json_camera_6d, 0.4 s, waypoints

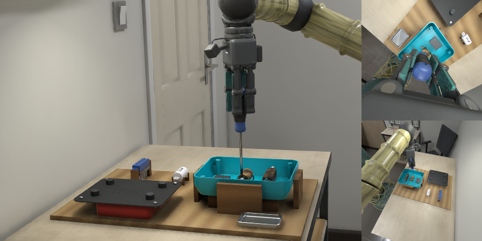R 133 -36 1321, 4 98 20, -22 -19 96, 31. Base. Camera 1339, -4 -98 -20
{"arm": {"position": [0.133, -0.036, 1.321], "rotation": [-0.974, 0.082, -0.212, -0.224, -0.186, 0.957], "gripper": 0.031}, "base": [0.000, 0.000, 0.000]}

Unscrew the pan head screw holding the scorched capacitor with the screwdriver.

{"arm": {"position": [0.134, -0.039, 1.320], "rotation": [-0.799, -0.087, 0.596, 0.600, -0.184, 0.778], "gripper": 0.000}, "base": [0.000, 0.000, 0.000]}
